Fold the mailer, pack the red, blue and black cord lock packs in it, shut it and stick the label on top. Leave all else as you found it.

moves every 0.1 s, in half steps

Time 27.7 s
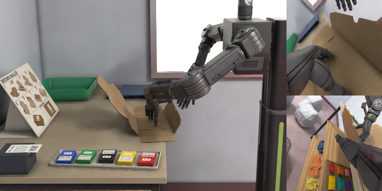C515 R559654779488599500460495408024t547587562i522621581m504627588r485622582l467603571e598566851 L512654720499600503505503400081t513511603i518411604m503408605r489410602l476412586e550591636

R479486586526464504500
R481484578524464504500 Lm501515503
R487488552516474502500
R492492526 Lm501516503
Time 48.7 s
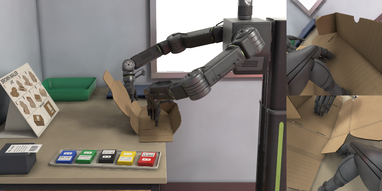C515 R488648778522596518482522404080t513489603i517589604m504589606r489590602l477588586e545573809 L514654719499600503497503400081t512509602i518411604m503410605r489410602l476412586e550591635

R564488489500460506500i501501500 Lt504497501
R564486487502462514500 L502528498
R564486481504470524500
R562486469502480530500i501501500
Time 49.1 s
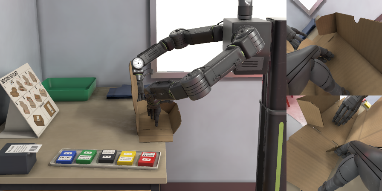C515 R498646775508597523500523403080t513489603i517588604m503589606r489590602l477588586e549568819 L514654719499600503497503400081t512509602i518411604m503410605r489410602l476412586e550591635

R549488449500490526500e520470534
R533492426498496520500
R515500414498498520500
R501510408500498524500m500501499
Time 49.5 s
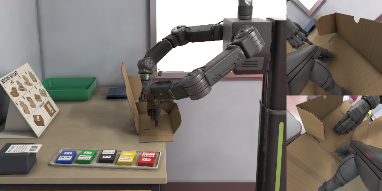C515 R504645764494597522499522403080t513489603i518589604m503589606r489590602l477586586e551564823 L514654719499600503497503400081t512510602i518411604m503411605r489410602l476412586e550591635

R485528416500498524500
R473538432500498520500
R477534458
R488516482e486504478
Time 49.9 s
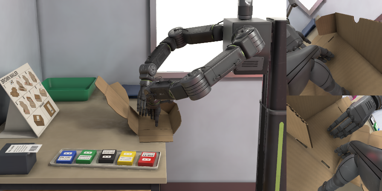C515 R500650753484596523497522403080t513489603i518590604m503590605r490589603l477588586e547567816 L514654719499600503497503400081t512509603i518411604m503410605r489410602l476412586e550591635

R512488508498500488500r500502499
R532460526496500472500
R546436539492502470500
R549420541486502476500
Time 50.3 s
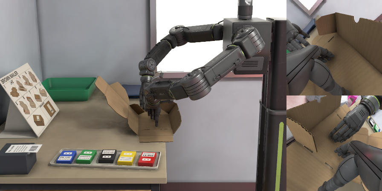C515 R506643757496598520499520402080t513489603i518590604m503590605r490590602l477588586e549564819 L514654719499600503497503400081t513509603i518411604m503410605r489410602l476412586e550591636

R553410541482504486500
R553410545480506494500e567464579
R559440563480510498500t500494497i500505497m500506497r500505497l500505496
R563478587480514500500t500489494i500511493m500511493r500509495l500510493
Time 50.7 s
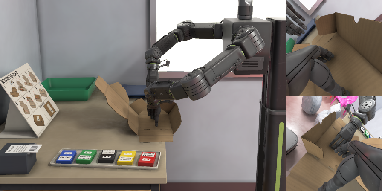C515 R515630765499600509496509400080t513486602i518592603m503593603r490593600l477590584e560559833 L514654719499600503497503400081t512509603i518411604m503410605r489410602l476412586e550591635

R567506603480516500500t499488493i500512492m500512492r500509495l500509493
R569518611478516500500t497492495m500508495r500509495l499508494 Lm498502501
R567522611478516500500t500496497r500505496
R563526611476516500500
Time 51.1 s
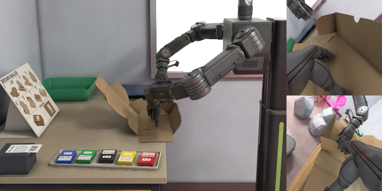C515 R527632783498600496486496401080t512476596i518602596m503603597r490603594l476599577e581561846 L514654719499600503498502400081t512509602i518411604m503410605r489410602l476412586e550591636

R555536609472516502500r500501499l500501499
R547548607470516504500
R539566599474512504500 Lm498501502
R535582588482508504500
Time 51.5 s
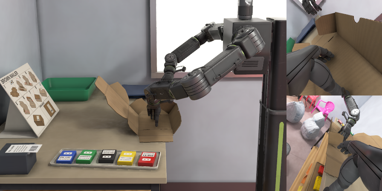C515 R535641800496598479478479405080t513476595i518602596m503603597r490604594l476600576e597563851 L514654719499600502498502400081t512509602i518411604m503410604r489410602l476412586e550591636

R531596574490504502500
R527606562 Lm498501503
R520616538
R510618516
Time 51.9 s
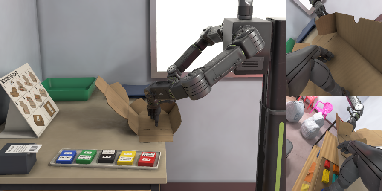C515 R540659810495597476477475406080t513476595i518602596m503603597r490604594l476600576e596569850 L514654719498600503498503400081t512509603i518411604m503410605r489410602l476412586e550591635

R504586502
R500546498
hold
hold
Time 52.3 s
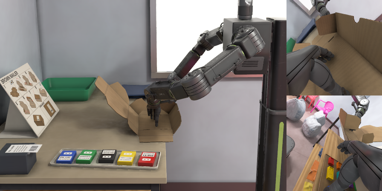C515 R540667810495597476477476406080t513476595i518602596m503603597r490604594l476600576e592575848 L514654719498600503498503400081t512509603i518411604m503410605r489410602l476412586e550591635

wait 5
Lm498501501
hold
hold
hold
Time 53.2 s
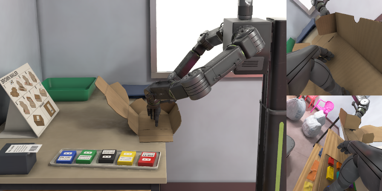C515 R540667810495597476477476406080t513476595i518602596m503603597r490604594l476600576e592575848 L514654719499600503498503400081t512509602i518411604m503410605r489410602l476412586e550591635

hold
hold
hold
hold
Lm498501502
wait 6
Lm498501503
hold
R498504498
R496514486494494490500e486522490
R494524472488490482500e470542478 Le496502508
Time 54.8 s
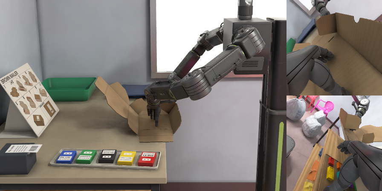C515 R540668809496597476478475406080t513476595i518602596m503603597r490604594l476600576e591576848 L514654719498600503498503400081t512509603i518411604m503410606r489410602l476412586e550591635

R495522454488490482500e472542478
R497510446t500501501i500499501m500499501r500499501l500499501e488528486
R495480456494498496500t500504502m500499500e510508500 Lm497501501
R492452474494500500500t500509505i499496502m500497501r500497502l500498502
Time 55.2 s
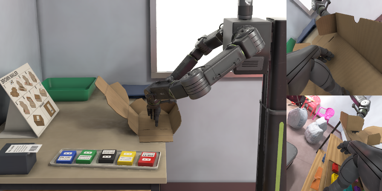C515 R540670801505595470480472406080t513477596i518602596m503602598r490603594l476599577e589581845 L514654719498600503498503400081t513509603i518411604m503410606r489410602l476412586e550590635

R488434484490502504500t500519508i499491504m500494502
R484430482490504508500t501523507i499489504m500493502r500496503l500497502
R484430476492506510500t502533505i500484505m500491503r500497502l500498502
R486428472494506510500t502529502i500486504m500492502r499496502l500497502
